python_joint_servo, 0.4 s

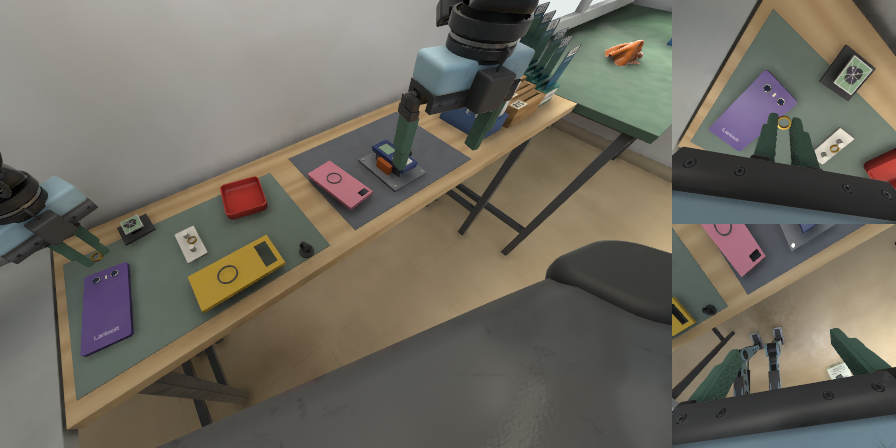R joints 3 134 40 118 126 -75 49, 423 -264 227, 0 0 -100, 0 -100 0, 110. L joints 129 48 -102 96 -85 84 -92, 545 278 77, -1 0 -100, 66 -75 0, 16. Torso joints 360. Base. Camera 199 -26 450, 56 -21 -80, -36 -93 0
right.servo_j([0.044, 2.343, 0.695, 2.066, 2.193, -1.314, 0.861])
right.gripper.move(0.110)
left.servo_j([2.245, 0.840, -1.784, 1.669, -1.478, 1.459, -1.610])
left.gripper.move(0.016)
torso.move(0.360)
base.move(0.000, 0.000, 0.000)

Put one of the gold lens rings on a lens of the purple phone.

right.servo_j([0.040, 2.344, 0.693, 2.068, 2.191, -1.310, 0.862])
left.servo_j([2.204, 0.899, -1.829, 1.650, -1.516, 1.393, -1.410])
left.gripper.move(0.000)
torso.move(0.362)
